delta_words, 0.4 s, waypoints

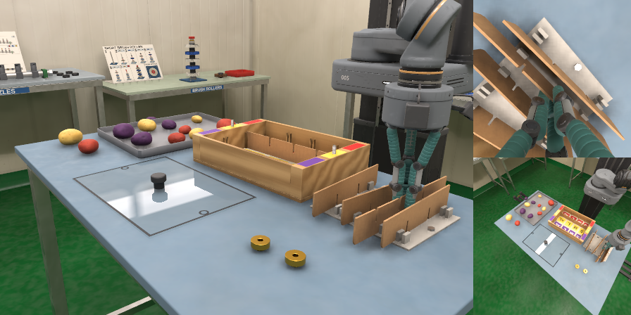R 287 298 652, 0 100 -1, 62 0 -78, 7. Base. Camera 336, 0 32 95, 100 0 0

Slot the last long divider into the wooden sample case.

R left 10 up 52 away 12 ccw 4 close 7 B500500500
